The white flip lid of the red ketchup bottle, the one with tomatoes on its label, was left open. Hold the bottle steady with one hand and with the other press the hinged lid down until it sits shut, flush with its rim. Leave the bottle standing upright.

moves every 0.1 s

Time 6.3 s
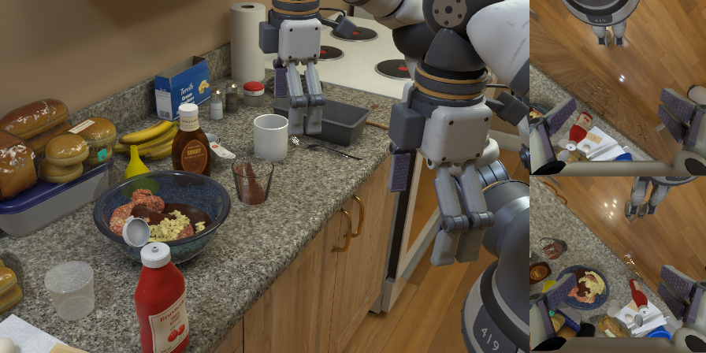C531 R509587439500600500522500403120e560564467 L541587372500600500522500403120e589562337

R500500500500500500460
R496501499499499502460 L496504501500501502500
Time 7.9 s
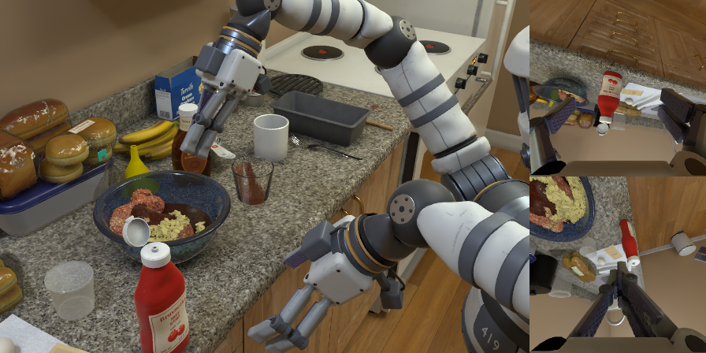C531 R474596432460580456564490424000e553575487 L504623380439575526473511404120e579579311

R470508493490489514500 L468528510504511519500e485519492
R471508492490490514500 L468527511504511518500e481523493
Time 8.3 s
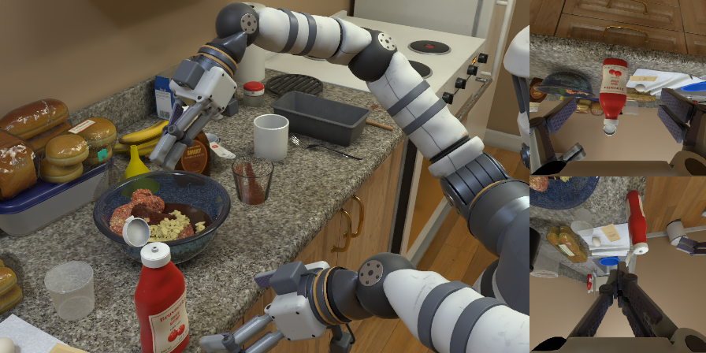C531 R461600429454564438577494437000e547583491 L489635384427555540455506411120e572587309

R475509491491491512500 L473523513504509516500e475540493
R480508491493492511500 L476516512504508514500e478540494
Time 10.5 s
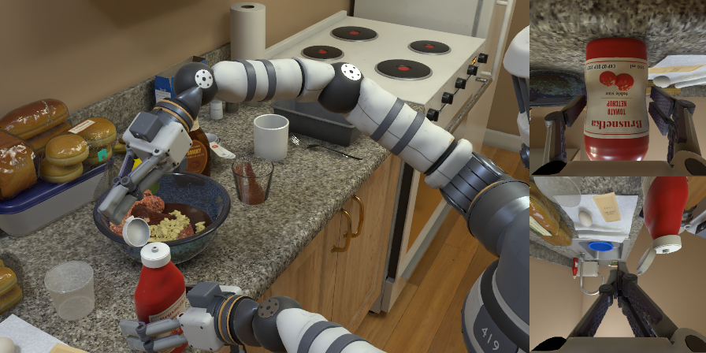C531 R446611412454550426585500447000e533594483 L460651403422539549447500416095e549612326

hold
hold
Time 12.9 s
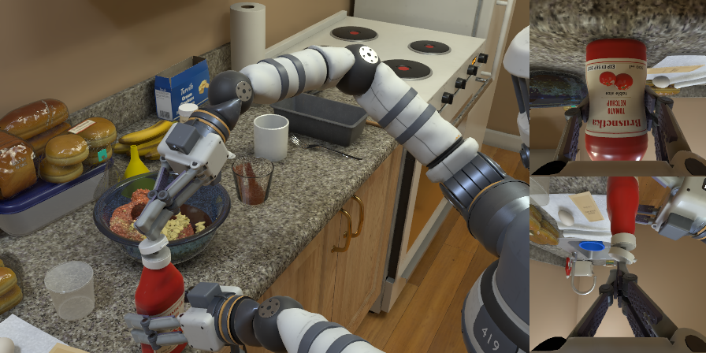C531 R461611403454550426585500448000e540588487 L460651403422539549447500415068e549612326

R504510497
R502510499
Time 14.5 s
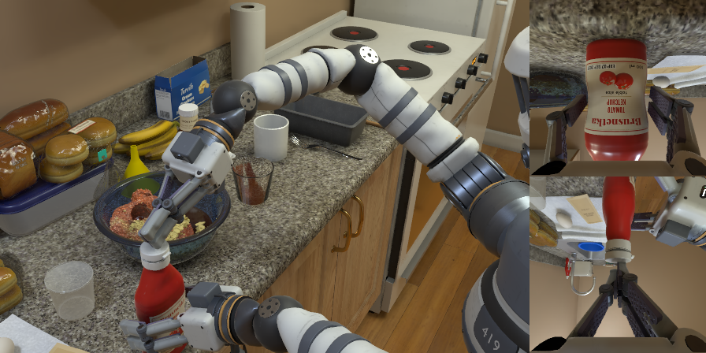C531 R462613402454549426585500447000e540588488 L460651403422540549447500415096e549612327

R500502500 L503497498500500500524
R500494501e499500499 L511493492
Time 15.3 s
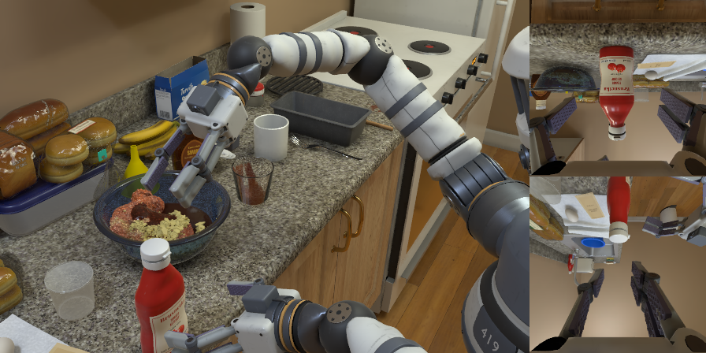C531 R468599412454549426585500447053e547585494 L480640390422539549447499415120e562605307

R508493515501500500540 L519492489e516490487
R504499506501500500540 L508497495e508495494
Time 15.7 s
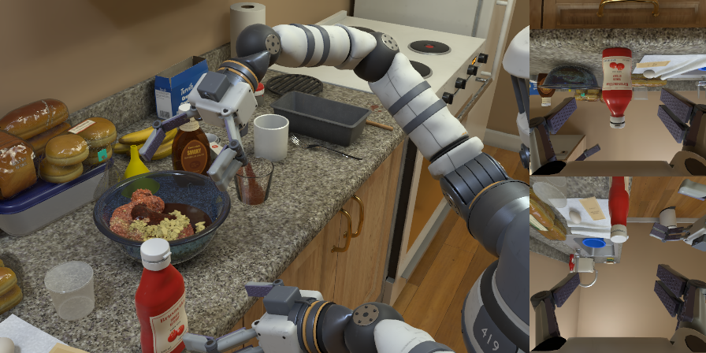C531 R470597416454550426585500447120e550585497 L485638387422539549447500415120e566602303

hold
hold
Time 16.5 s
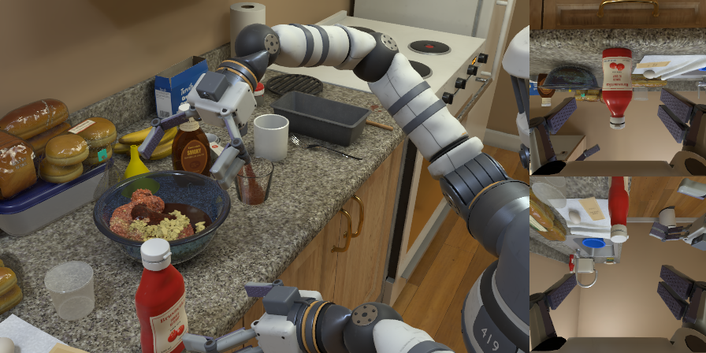C531 R470597416454550426585500447120e549585497 L485638387422539549447500415120e566602303

hold
hold
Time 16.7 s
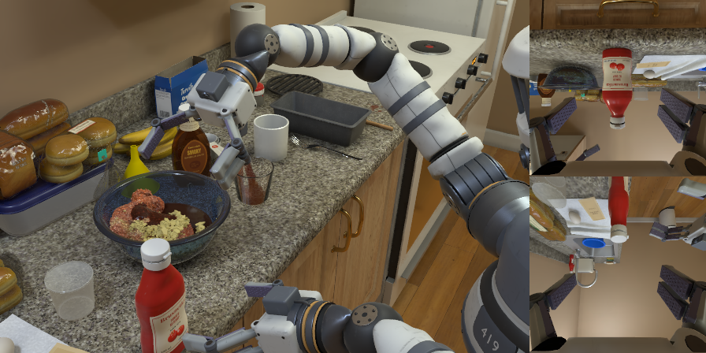C531 R470597416454550426585500447120e549585497 L485638387422539549447500415120e566602303

hold
hold
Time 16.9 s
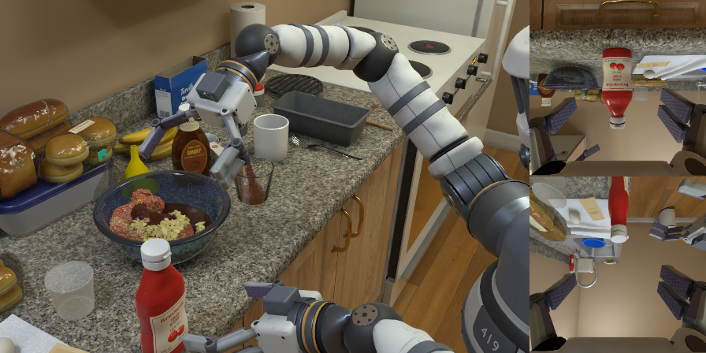C531 R470597416454550426585500447120e549585497 L485638387422539549447500415120e566602303

hold
hold
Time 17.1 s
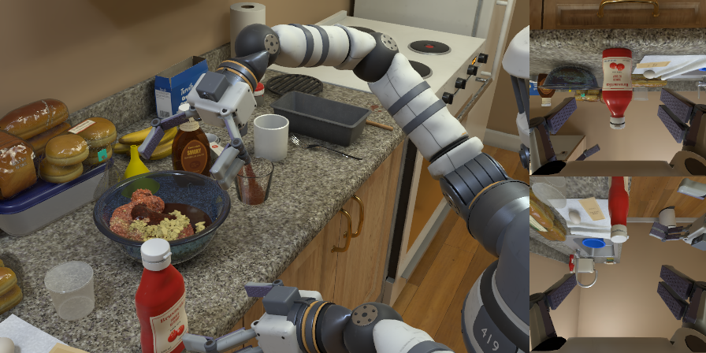C531 R470597416454550426585500447120e549585497 L485638387422539549447500415120e566602303

hold
hold
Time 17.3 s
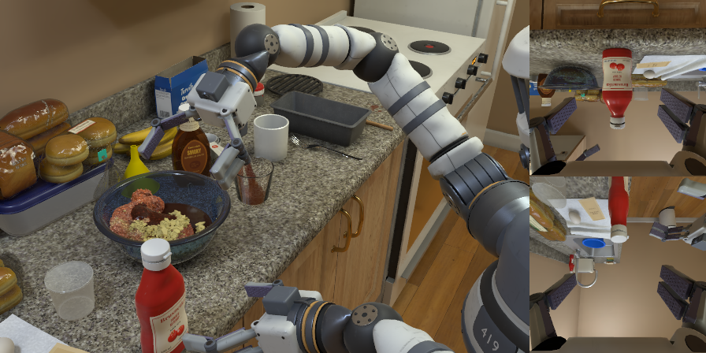C531 R470597416454550426585500447120e549585497 L485638387422539549447500415120e566602303

done
